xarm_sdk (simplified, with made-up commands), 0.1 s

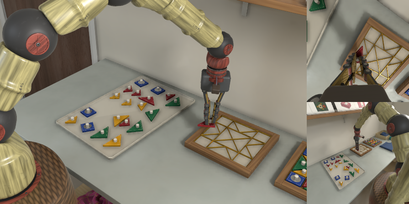R 715 -75 88, -1 0 -100, 73 -68 -1, 10. Base. Camera -62 -757 832, 51 66 -56, 80 -61 1
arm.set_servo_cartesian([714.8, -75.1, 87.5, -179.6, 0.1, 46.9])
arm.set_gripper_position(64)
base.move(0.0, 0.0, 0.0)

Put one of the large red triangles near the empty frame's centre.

arm.set_servo_cartesian([738.6, -114.2, 79.7, -180.2, -0.1, 57.0])
arm.set_gripper_position(47)
base.move(0.3, -0.1, 0.0)
